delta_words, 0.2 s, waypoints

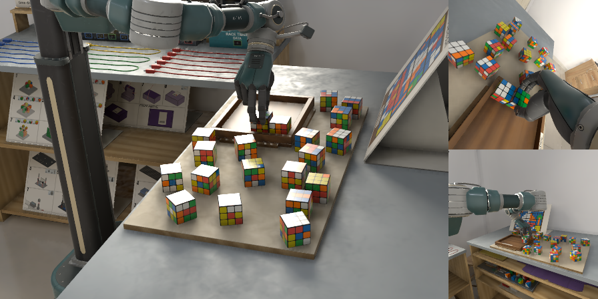R 51 586 1304, 0 100 -1, -31 -1 -95, 38, tips 15 20 124, 24 73 125, 6 73 125, -11 42 56, -22 42 51. Base. Camera 657, -3 46 89, 100 6 0

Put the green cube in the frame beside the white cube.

R right 1 down 7 near 1 tipaway 0 close 15t500505500i500498500m500496500r500500500l500500500 B500500500
